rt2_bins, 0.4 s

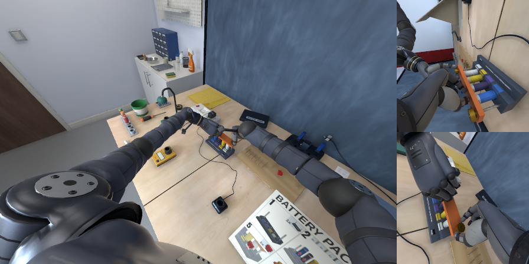R 638 101 117, 1 0 -100, 93 37 1, 16, tips 16 25 125, 15 68 125, 6 44 74, -10 41 66, -21 39 59. L 669 201 112, 70 -40 -60, 49 87 -1, 1, tips 15 -35 124, 16 -59 126, 7 -43 74, -9 -40 66, -22 -39 60. Base. Head 29 46. Camera 117 38 687, 62 33 -71, 48 -88 0

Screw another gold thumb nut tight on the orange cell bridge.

0 129 128 129 128 130 199 214 128 128 128 128 129 128 128 128 128 128 128 128 128 128 128 128 128 128 128 128 128 248 128 128 128 128 128 128 128 128 128 128 128 128 128 128 128 128 128 128 128 128
